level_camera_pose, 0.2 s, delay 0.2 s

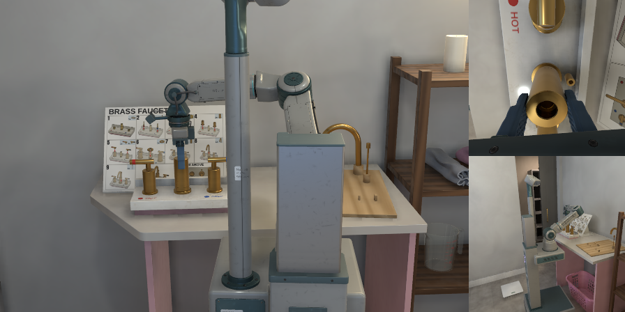R -177 560 1757, 0 100 0, -11 0 99, 44. Base. Camera 706, -1 29 96, 100 2 0
R456640689500600500489500599044 B500500500

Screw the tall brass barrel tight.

R456640689500600500568500574034
